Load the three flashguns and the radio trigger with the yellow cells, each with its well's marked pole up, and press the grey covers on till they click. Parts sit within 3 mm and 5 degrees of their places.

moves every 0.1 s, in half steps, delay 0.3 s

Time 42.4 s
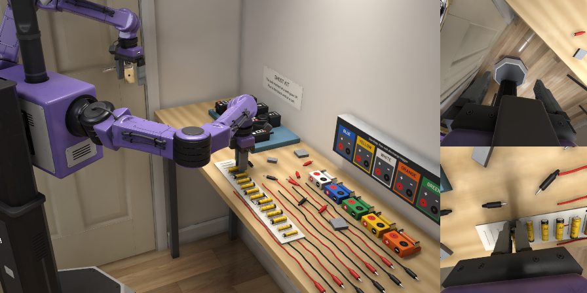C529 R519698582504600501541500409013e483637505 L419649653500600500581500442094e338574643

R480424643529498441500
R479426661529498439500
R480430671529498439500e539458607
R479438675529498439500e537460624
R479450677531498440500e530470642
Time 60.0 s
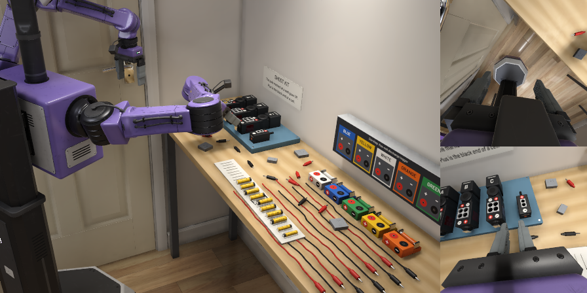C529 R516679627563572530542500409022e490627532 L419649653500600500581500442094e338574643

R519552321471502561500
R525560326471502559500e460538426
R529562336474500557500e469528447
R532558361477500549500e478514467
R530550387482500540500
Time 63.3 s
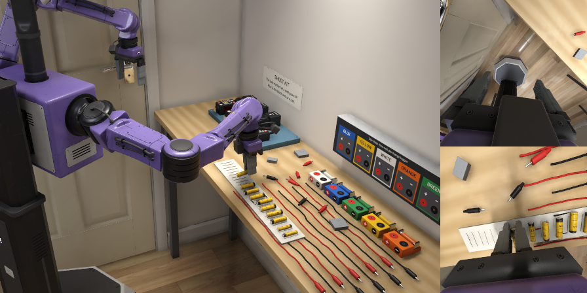C529 R525693570513599506540500409013e476641495 L419649653500600500581500442094e338574643

R491432680532496434500
R490442682532496434500e555446609
R488456682532496434500e552452631
R486468682532496434500e545460650
R486478684531496440500e534466671
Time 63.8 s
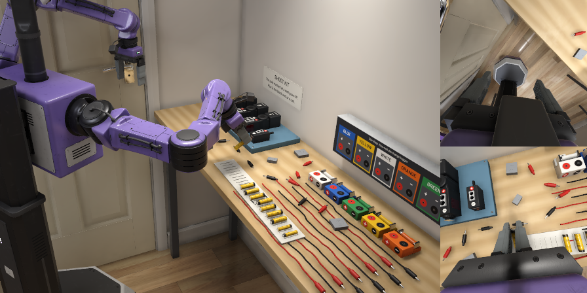C529 R524678599552582523541500409013e482636504 L419649653500600500581500442094e338574643

R486484684526496445500e523480681
R492488687520498460500e506488687
R496494687514498474500e487498688
R500500684
R504504672
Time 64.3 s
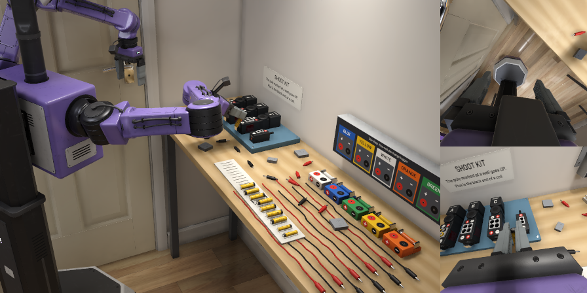C529 R522671634580548537542500409013e490627533 L419649653500600500581500442094e338574643

R506510644
R506516612
R506516570
R507512539
hold
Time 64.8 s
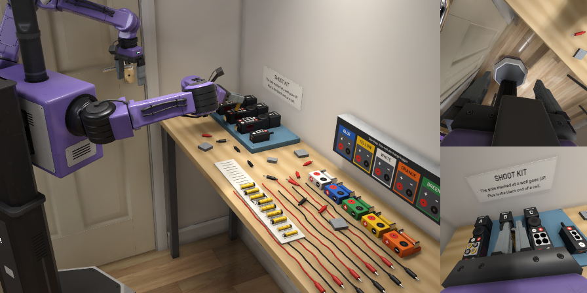C529 R522671669584536540543500410013e485628566 L419649654500600500581500442094e338574643

hold
hold
R500502500
hold
hold
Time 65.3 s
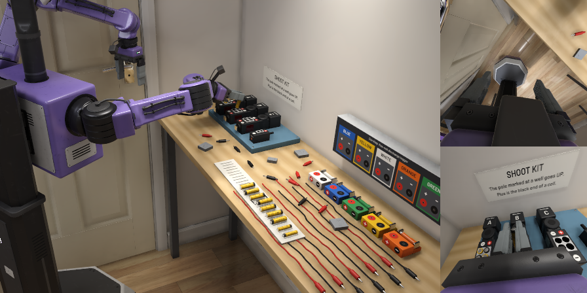C529 R523673678584536541543500410013e482631575 L419649653500600500581500442094e338574643

hold
R500502500
R502506500
R504508501500500498500
R506506501503500494500
R502504500506500489500
R496500499509500481500
R490500497512500475500
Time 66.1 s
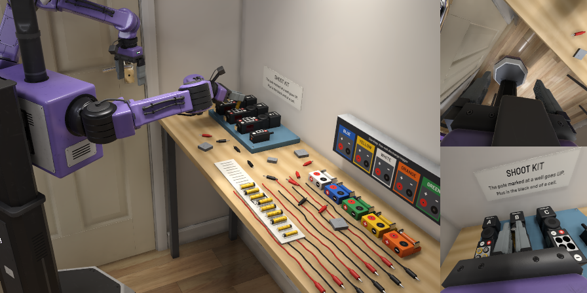C529 R523674678584536540543500410013e482632575 L419649653500600500581500442094e338574643

R489500494512500473500
R489502494512500473500
R491502495512500475500
R490504497511500477500
R490506497509500481500
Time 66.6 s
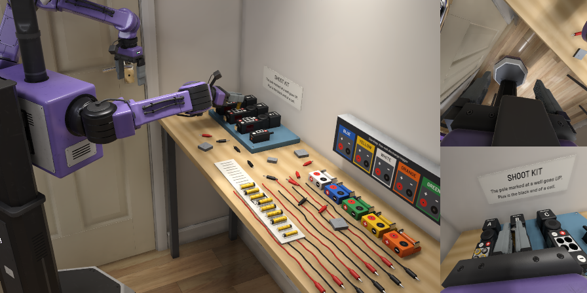C529 R523674678588523542543500410013e481633576 L419649653500600500581500442094e338574643

R492508497508500483500
R494510497506500487500
R494512497505500491500
R496514497
R498514498503500494500
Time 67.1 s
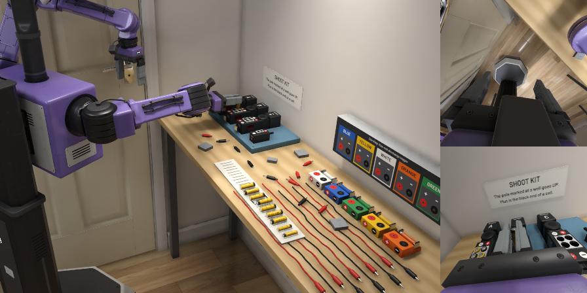C529 R521675677590507543543500410013e480635578 L419649653500600500581500442094e338574643

R498516500
R498516500
R498514500503500496500
R498512500
R498512500500500498510
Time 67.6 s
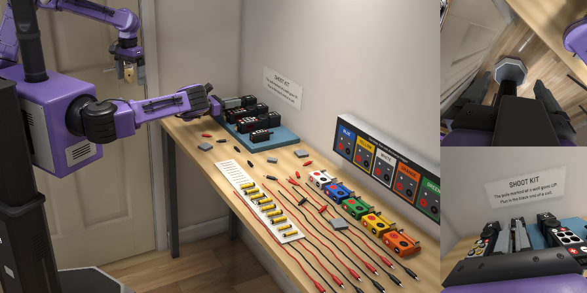C529 R520678677590502543543500410013e479637580 L419649653500600500581500442094e338574643

R500508500500500500509
hold
hold
hold
hold
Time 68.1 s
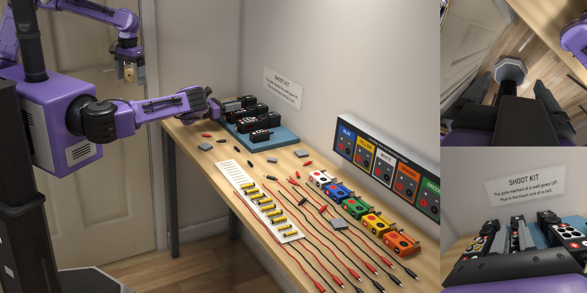C529 R520681677590500543543500410022e478638581 L419649653500600500581500442094e338574643

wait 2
R499496494500500502500
R500492484497500506500
R504488458492500513500
R508486428488500525500
R510486388482502538500
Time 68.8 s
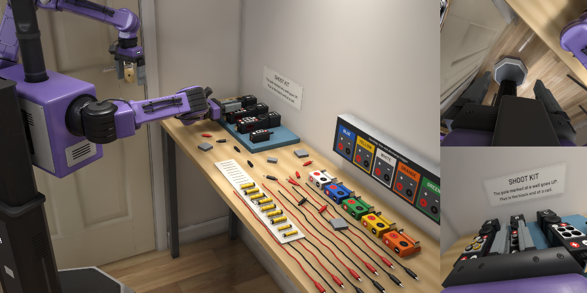C529 R520681676590500543543500410022e478638581 L419649653500600500581500442094e338574643

R510490356477502549500
R508494331474502557500
R505498319471500563500
R502500314471500565500
R502500314471500565500
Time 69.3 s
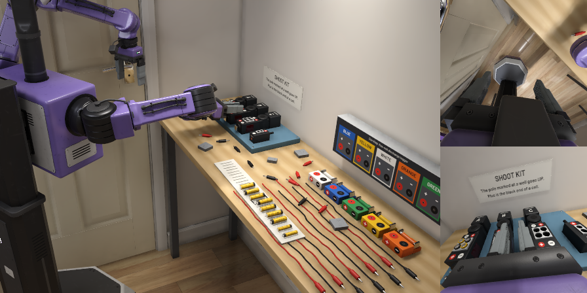C529 R521679662589519542543500410022e486631565 L419649654500600500581500442094e338574643

R500502314471502565500
R500504314470502566500
R500508316470500566500
R500516316470500566500
R500530316470500566500
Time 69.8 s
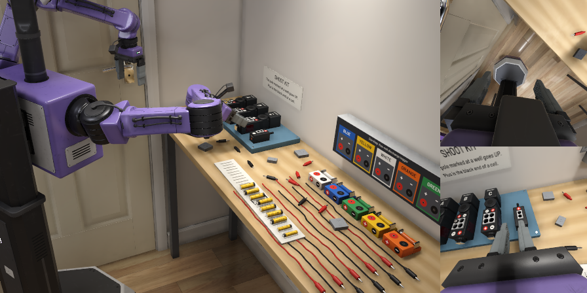C529 R523678626572561533542500409022e489628526 L419649653500600500581500442094e338574643

R502546314470500566500
R509560320470502566500
R516566329471502563500e465524451
R523564352474502557500e479510475
R525556378477502547500e492498489
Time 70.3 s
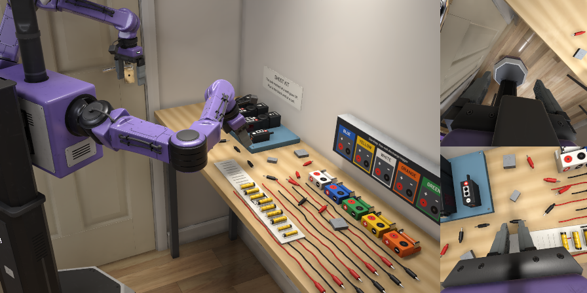C529 R523682590539590518542500409022e479638500 L419649653500600500581500442094e338574643

R522540416485500534500
R516526448489500521500
R508512473
hold
hold
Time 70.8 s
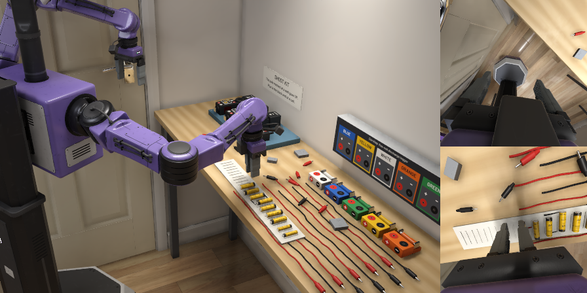C529 R527694563504600502541500409022e475642494 L419649653500600500581500442094e338574643

hold
hold
R500516500500502500500
R500530500
R500536500
R500530500
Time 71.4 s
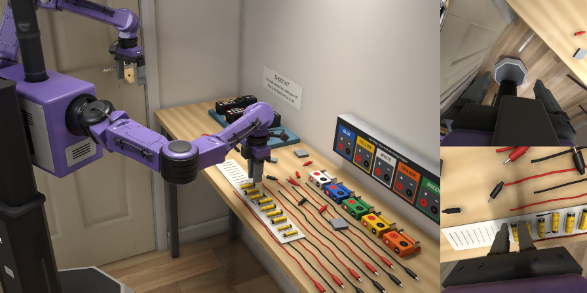C529 R528695559500600500541500409022e475641495 L419649653500600500581500442094e338574643

R500518500
R498510500500500500478
hold
hold
hold
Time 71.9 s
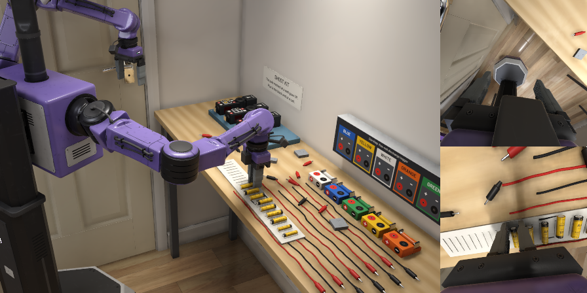C529 R529700559500600500540500409022e475642495 L419649653500600500581500442094e338574643

R500500500
R500496500
R500488502500500498500
R499474504503500492500
R499460510508500485500
R492444531514500470500
R486432559520498456500
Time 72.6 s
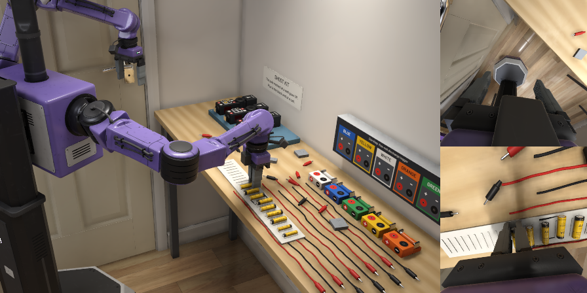C529 R528700559500600500540500409013e475642495 L419649653500600500581500442094e338574643

R482424598526498445500
R479420632529498439500
R481420661531498436500
R483422677532498434500
R484432684532498434500
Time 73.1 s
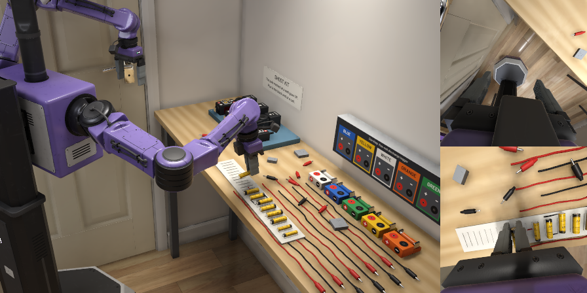C529 R527690567521597509541500409013e472644491 L419649653500600500581500442094e338574643

R482440685532498434500
R482454685532496434500
R480466685531496436500e560438646
R478478685531496440500e551448671
R480484687528496445500e538462689
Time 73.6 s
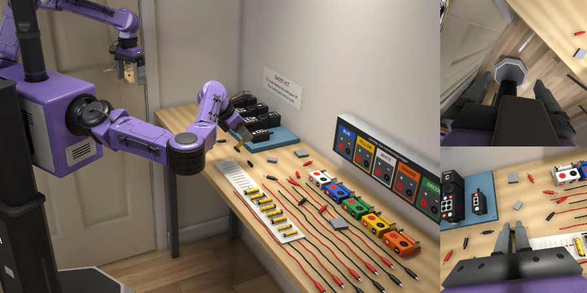C529 R524676599560576526541499409013e481637502 L419649653500600500581500442094e338574643

R483490690520496460500e518468701
R487496692514496474500e500482696
R492500687
R495504677
R499510647
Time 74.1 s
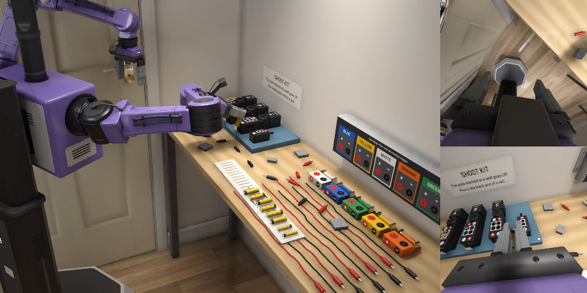C529 R521671635582542538542500409013e490626534 L419649653500600500581500442094e338574643

R502514615500500500500
R504516573
R505512539
R504508517
hold
